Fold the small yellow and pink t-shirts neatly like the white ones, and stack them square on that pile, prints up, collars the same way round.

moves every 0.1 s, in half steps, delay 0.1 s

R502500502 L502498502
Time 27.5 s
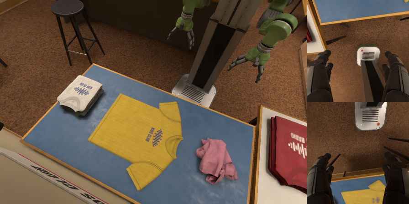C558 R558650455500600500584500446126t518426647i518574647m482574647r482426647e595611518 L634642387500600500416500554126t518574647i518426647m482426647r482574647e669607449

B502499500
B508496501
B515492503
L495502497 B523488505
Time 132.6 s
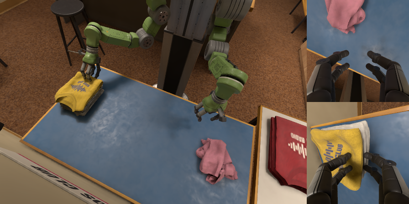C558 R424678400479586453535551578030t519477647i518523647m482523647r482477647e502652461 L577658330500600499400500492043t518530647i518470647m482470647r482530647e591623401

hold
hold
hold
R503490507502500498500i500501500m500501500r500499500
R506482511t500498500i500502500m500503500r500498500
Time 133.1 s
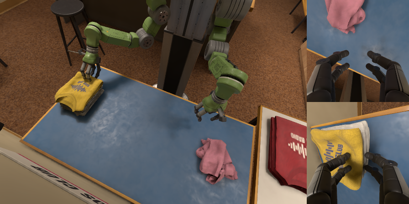C558 R424678401479586454535551579034t519475647i518525647m482525647r482475647e502652461 L577658330500600499400500492043t518530647i518470647m482470647r482530647e591623401

R507472516505500497500
R508466518509500496500t500498500i500502500r500498500
R508462512509500494500
R509460504509500494500
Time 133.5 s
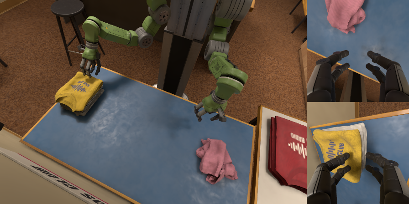C558 R425672404481589458536546581038t519473647i518527647m482528647r482473647e501650460 L577658330500600499400500492043t518530647i518470647m482470647r482530647e591623401

R511458498509500496500
R511460496511500496500
R511468494509500496500
R511476494505500497500
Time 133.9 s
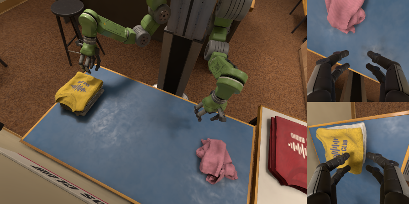C558 R427664403484592464538539584039t519472647i518528647m482528647r482472647e496646458 L577658330500600499400500492043t518530647i518470647m482470647r482530647e591623401

R507486497
hold
R502498502
hold
hold
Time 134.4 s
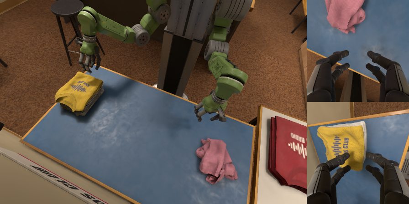C558 R429662403485593465538538584039t519472647i518528647m482528647r482472647e495644457 L577658330500600499400500492043t518530647i518470647m482470647r482530647e591623401

hold
R500500502
hold
hold
R502500502
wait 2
R509494498502500500500 L503498495500494500500
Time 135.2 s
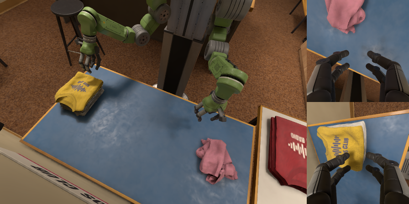C558 R428662403485593465538538584039t519472647i518528647m482528647r482472647e495644457 L577658330500600499400500492043t518530647i518470647m482470647r482530647e591623401

R518488494t500499500i500501500m500501500r500499500 L505496485500486502500
R529482488 L507496475499476504500
R536480485502500498500t500499500 L509498469499470504500
R540480484i500501500r500499500 L509498465499468504500
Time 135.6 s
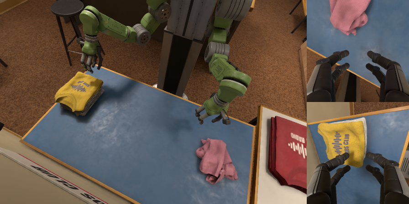C558 R433659401484593466538537585040t519472647i518528647m482528647r482472647e496643457 L577658326499600499402498480043t518530647i518470647m482470647r482530647e591623398

R540480484502500498500t500499500m500501500r500499500 L507498467497468504500
R538480485 L507496467497468504500
R538482485t500499500i500501500r500499500 L509496467497470504500
R538484485502498498500 L509498469499470506500e502502470
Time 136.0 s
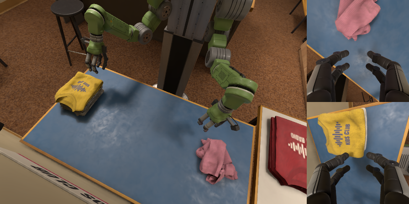C558 R441655397485594468539535585042t519471647i518529647m482529647r482471647e499641457 L579657318496600498410496457043t518530647i518470647m482470647r482530647e591624391

R538486485 L509498469499468506500e503498474
R535486487 L509498469498468502500e503498476
R535490487e513486507 L509500469498468500500e501496478
R535490487 L508500471498468502500e501498478
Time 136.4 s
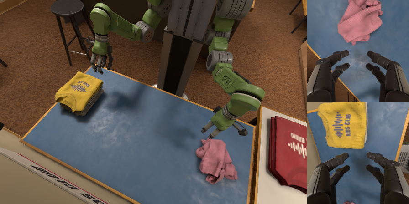C558 R449653394486594469538534586043t519470647i518529647m482529647r482470647e501639458 L581657311495600496422494438043t518530647i518470647m482470647r482530647e592624385

R535488487 L508502471498468502500
R533490487 L508504471498468500500
R534490485e499504494 L509502469498468500500
R533494487e496512491 L508504471498468502500e502492482
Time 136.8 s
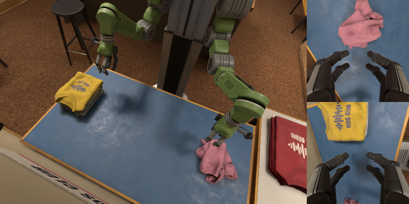C558 R456650391486594469538534586043t519470647i518530647m482529647r482470647e503637459 L582658304495600494439493421043t518530647i518470647m482470647r482530647e592624380

R533494489 L508504473498470502500e501488486
R526492491 L506500479498474500500
R520498494 L505502487498482500500
L503500495498490500500
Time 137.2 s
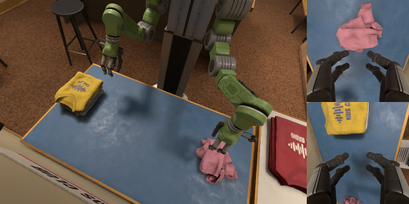C558 R462649388486594469538534586043t519470647i518530647m482529647r482470647e503639458 L584659299496600493457492410043t518530647i518470647m482470647r482530647e592623376

hold
hold
hold
hold
R502498502
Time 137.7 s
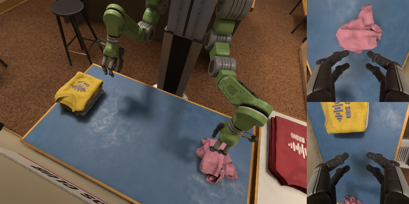C558 R463649387486594469538534586043t519470647i518530647m482529647r482470647e503639458 L584659298497600492459492409043t518530647i518470647m482470647r482530647e592623375

L497498504
hold
hold
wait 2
Re495504495
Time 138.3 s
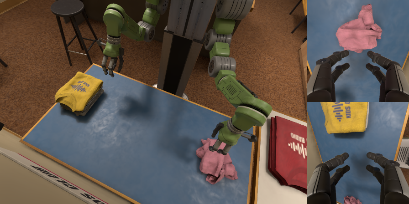C558 R463649387486594469538534586043t519470647i518530647m482529647r482470647e503639458 L584659298497600492459492409043t518530647i518470647m482470647r482530647e592623375

hold
Re494508489
hold
hold
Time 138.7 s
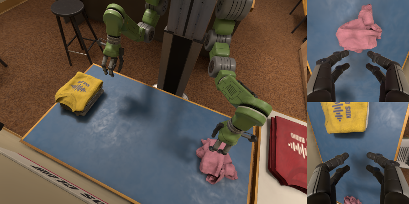C558 R463649387486594469538534586043t519470647i518530647m482529647r482470647e502640458 L584659298497600492459492409043t518530647i518470647m482470647r482530647e592624375

hold
hold
B507504500
R500500502 B519511501
B532519502
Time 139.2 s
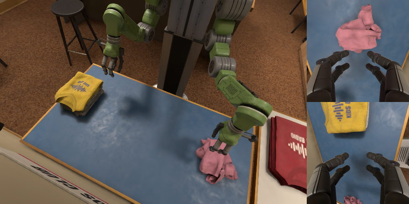C558 R463649386486594469538534586043t519470647i518530647m482529647r482470647e502640456 L584659297497600492459491409043t518530647i518470647m482470647r482530647e592624374

Re495504493 B540524502
B543525502
B539523502
B529518502
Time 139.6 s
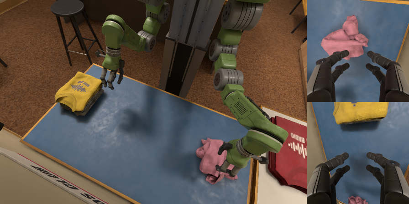C558 R466650364486594469538534586043t519470647i518530647m482529647r482470647e504640438 L587660276497600493460492409043t518530647i518470647m482470647r482530647e594624357

B515509501
hold
hold
hold
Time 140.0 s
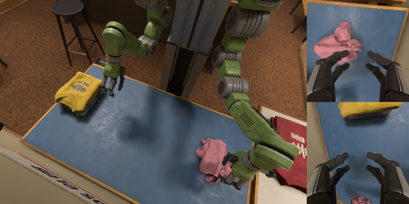C558 R467649358486594469537534586043t519470647i518530647m482529647r482470647e506640429 L588659270497600492460492409043t518530647i518470647m482470647r482530647e596624348

hold
hold
hold
hold
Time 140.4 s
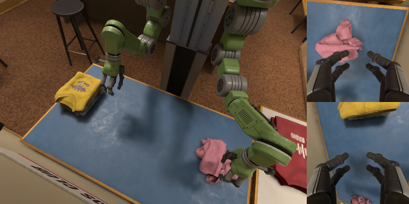C558 R466650359486594469537534586043t519470647i518530647m482529647r482470647e505640429 L588659271497600492460492409043t518530647i518470647m482470647r482530647e595624348

hold
hold
hold
L504506501499500494500
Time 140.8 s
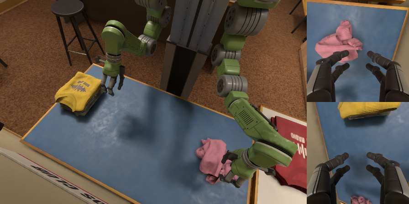C558 R467649359486594469537534586043t519470647i518530647m482529647r482470647e505640429 L588659271497600492460491409043t518530647i518470647m482470647r482530647e595624348

L509514498497500487500
L515522499494500480500
L518524502493500474500
L518526504492500472500
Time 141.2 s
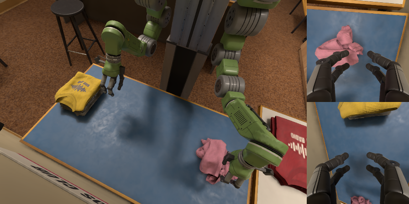C558 R466650358486594469537534586043t519470647i518530647m482529647r482470647e505640429 L591663270507599489459493409043t518530647i518470647m482470647r482530647e594625349

L516526503492498472500
L514528503492498472500
L514528501492500472500
L510528500492500472500
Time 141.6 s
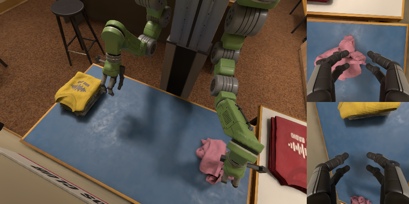C558 R466649359486594469537534586043t519470647i518530647m482529647r482470647e505640429 L595669270528595484459497409043t518530647i518470647m482470647r482530647e591630353

L508528502492500472500
L505528503494500478500
L503526505497500487500
L502524502497500493500
